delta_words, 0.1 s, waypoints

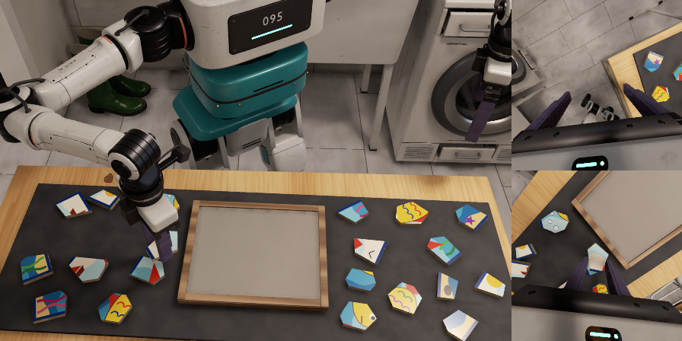R -185 839 523, -1 100 0, 62 1 -79, 41. L 480 789 826, 0 100 0, -33 0 -94, 128. Base. Camera 916, 0 76 65, 100 0 0

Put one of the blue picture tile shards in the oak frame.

R right 68 near 26 ccw 25 tipright 1 close 10 L right 0 tipaway 0 B500500500
